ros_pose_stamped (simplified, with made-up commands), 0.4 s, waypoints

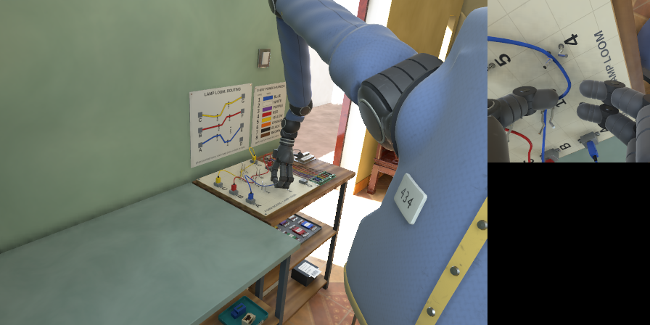R 121 -942 45, 15 17 -97, -20 97 14, 22, tips 0 -24 159, 15 21 160, -15 21 160. Base. Camera 399 286 684, -10 -91 -40, -100 9 5
pose: {position: {x: 0.1213, y: -0.9415, z: 0.0453}, orientation: {x: -0.093, y: 0.989, z: 0.078, w: 0.084}}
gripper: {position: 0.0224}
thumb: {thumb_x: 0.0000, thumb_y: -0.0237, thumb_z: 0.1590}
index: {index_x: 0.0152, index_y: 0.0213, index_z: 0.1599}
middle: {middle_x: -0.0152, middle_y: 0.0210, middle_z: 0.1597}
base: {forward: 0.0000, left: 0.0000, turn_left: 0.000}

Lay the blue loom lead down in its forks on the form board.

pose: {position: {x: 0.1304, y: -0.9337, z: 0.1486}, orientation: {x: -0.247, y: 0.967, z: -0.054, w: -0.014}}
thumb: {thumb_x: 0.0000, thumb_y: -0.0242, thumb_z: 0.1591}
index: {index_x: 0.0152, index_y: 0.0214, index_z: 0.1598}
middle: {middle_x: -0.0152, middle_y: 0.0211, middle_z: 0.1596}
